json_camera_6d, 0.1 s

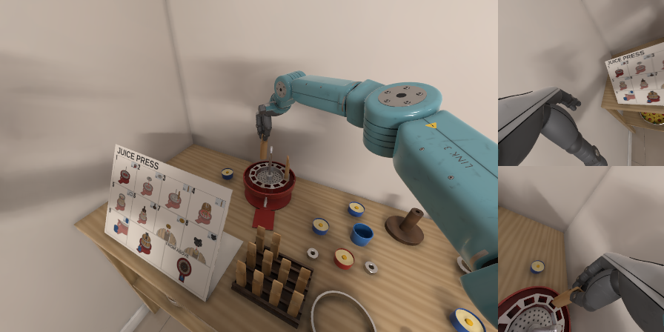R 53 -107 714, -1 81 59, -41 -55 73, 4, tips 16 36 124, 21 54 125, 4 55 125. L -493 46 206, 0 79 61, 34 57 -75, 96, tips 15 12 123, 21 -106 124, 4 -106 125. Base. Head -20 37. Camera 1429, 0 -80 -60
{"right": {"position": [0.053, -0.107, 0.714], "rotation": [-0.914, 0.233, -0.331, -0.405, -0.545, 0.734], "gripper": 0.004, "thumb": [0.016, 0.036, 0.124], "index": [0.021, 0.054, 0.125], "middle": [0.004, 0.055, 0.125]}, "left": {"position": [-0.493, 0.046, 0.206], "rotation": [0.940, -0.208, 0.272, 0.342, 0.570, -0.747], "gripper": 0.096, "thumb": [0.015, 0.012, 0.123], "index": [0.021, -0.106, 0.124], "middle": [0.004, -0.106, 0.125]}, "base": [0.000, 0.000, 0.000], "head": [-0.350, 0.649]}

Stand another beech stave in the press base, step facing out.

{"right": {"position": [0.054, -0.088, 0.735], "rotation": [-0.942, 0.200, -0.268, -0.335, -0.573, 0.748], "gripper": 0.000, "thumb": [0.016, 0.044, 0.122], "index": [0.020, 0.048, 0.122], "middle": [0.004, 0.052, 0.124]}, "left": {"position": [-0.492, 0.046, 0.206], "rotation": [0.940, -0.208, 0.272, 0.342, 0.570, -0.747], "gripper": 0.096, "thumb": [0.015, 0.012, 0.123], "index": [0.021, -0.106, 0.124], "middle": [0.004, -0.106, 0.125]}, "base": [0.000, 0.000, 0.000], "head": [-0.348, 0.649]}
